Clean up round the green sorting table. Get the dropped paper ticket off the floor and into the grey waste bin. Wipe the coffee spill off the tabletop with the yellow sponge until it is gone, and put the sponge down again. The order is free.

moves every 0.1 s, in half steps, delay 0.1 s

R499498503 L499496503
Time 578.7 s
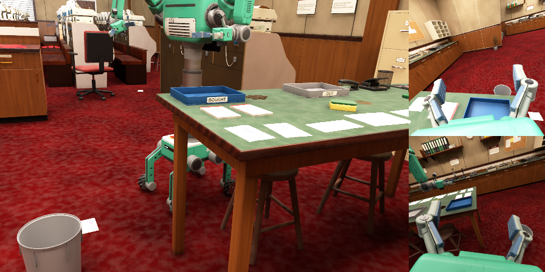C519 R391504679542507409417543465116e387419744 L493505581424507436436502577116e538416620

B503499498
B510496491
R499498503 L499496503 B519492483
B528488475
B537484467
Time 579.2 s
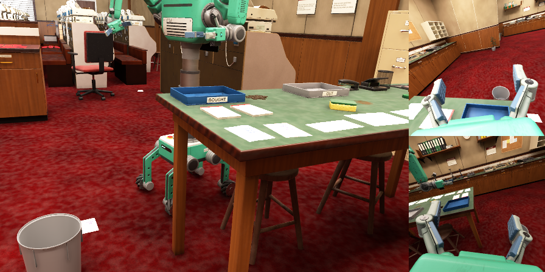C519 R384504680538507408415543469116e383419745 L483505579421507439439502579116e530416617

B545480460
B551477454
B555475450
B558474447
B560473445
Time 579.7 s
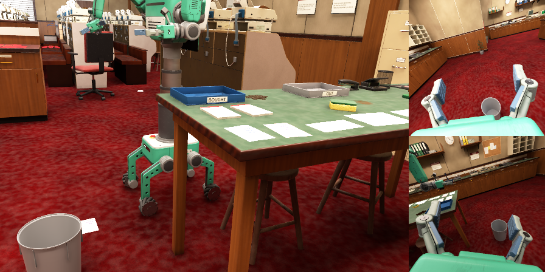C519 R345504691522507403412543483116e357419755 L426505575412507453453502588116e483416605

B561472444
B559473445
B556475448
B553477452
B547479457
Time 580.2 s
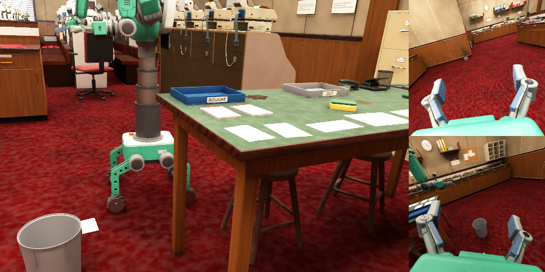C519 R303504713502507400410544502116e328419773 L358505582404507472472502596116e420416600

B540482463
B532486470
B524490478
B515494487
hold
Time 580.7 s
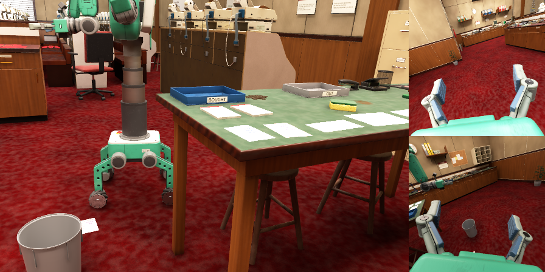C519 R282504729491507401411544511116e312419786 L322505593402507483483502598116e381416603

hold
B500500500
L501498502
L492502507501502497500
L492506514502506496500
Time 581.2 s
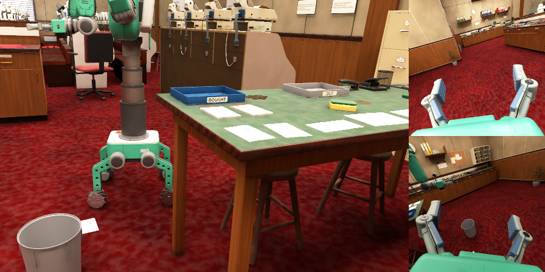C519 R281504729490507401411543513116e311419787 L320505593402507484484502599116e378417603

L491514521506510494500
L487524526508514491500e475512496
L483532531512518489500e467514496
L481540536513522486500e465518495
L481548543515524482500e462522494
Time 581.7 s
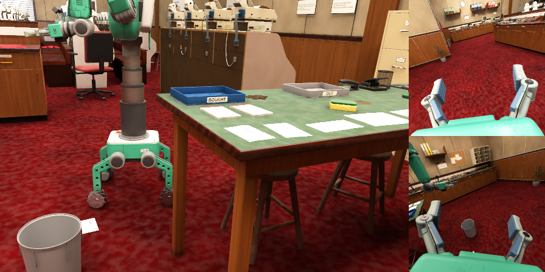C519 R281504729490507401411543513116e311419787 L315513599401516497497494600116e373419603

L482558549518526478500e458526494
L487566554517530474500e453530495
L492574558518532471500e450534494
L496580562519532468500
L505586564519532464500
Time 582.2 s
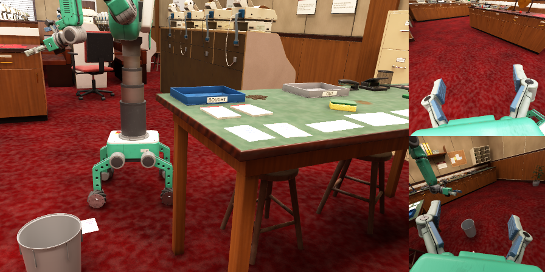C519 R281504729490507401411543513116e311419787 L311532613411535528520476595116e361426601

L512590565517532461500e444550495
L520596567516534459500e446556494
L530600564512532456500e447564496
L537604560509530456500e446568499
L542604554505530456500e449574499
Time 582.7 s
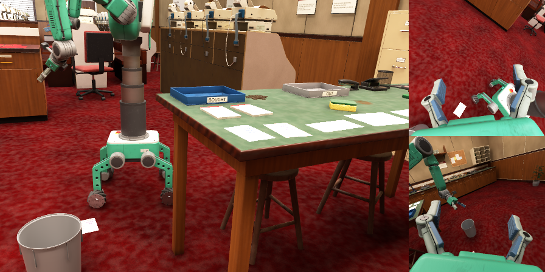C519 R281504729490507401411543513116e311419787 L315559631442557558533451581116e347441599

L547606549501528458500e453580499
L548606544498526460500e459584501
L549608537494524462500e463588503
L547608530491522464500e468592504
L545606527487518469500e477594504
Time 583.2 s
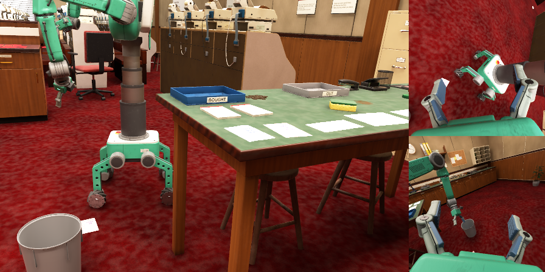C519 R281504729490507401411543513116e311419787 L328590643484572568531438572116e335464598

L541606523482514473500e484594504
Re497502499 L535606517479510480500e491594505
L529604514478504485500e500592504
L522602510478500490500e507592505
L516600507475496493500e513590506
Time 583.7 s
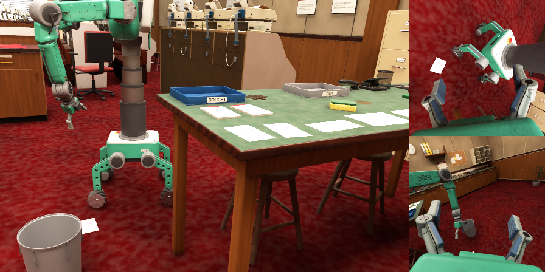C519 R281504729490507401411543513116e311419787 L337620648507583555525445579116e333490599

L510596506476492498500e518588508
L505590501476488502500e526582506
L503584498475486505500e532582507
L501578495477482508500e538576506
L501572490478480510500e541572507
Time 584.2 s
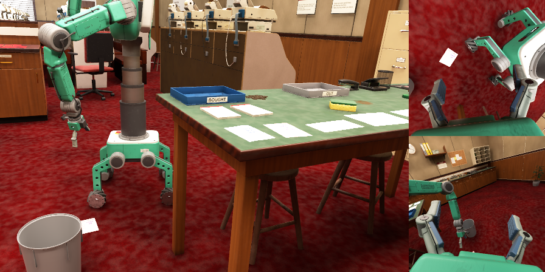C519 R281504729490507401411543512116e311419787 L339647649504593536517464592116e338514601

L498566485477478513500e542566506
L501558481478476515500e545560506
L501550478480476514500e545554506
L502544476483476514500e545548506
L505538472483476514500e545544506
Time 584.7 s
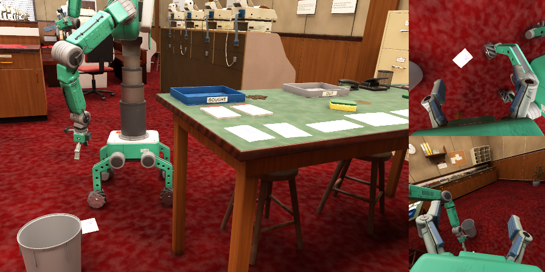C519 R281504729490507401411543512116e311419787 L339663644489598518501482598116e350532603

L506530471485478513500e542538506
L507524473487480514500e538534506
L508520474487480514500
L511516475488482511500
L509512476490486510500
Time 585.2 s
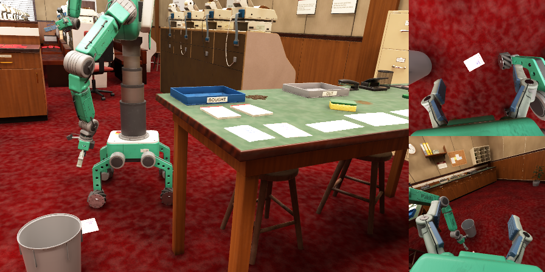C519 R281504729490507401411543512116e311419787 L341673636474597499480495598116e361542605

L509508479492488509500
L507504484493490508500
L506502487496494505500
L505500493497496502500
hold
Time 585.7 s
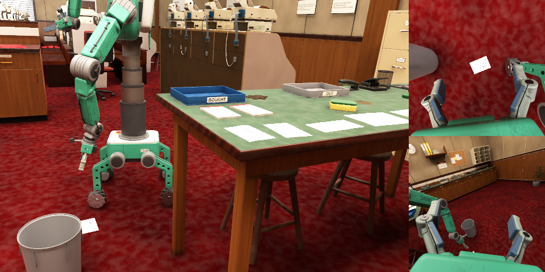C519 R281504729490507401411543512116e311419787 L343676631469595491471499596116e367545606

hold
hold
hold
hold
L501494502
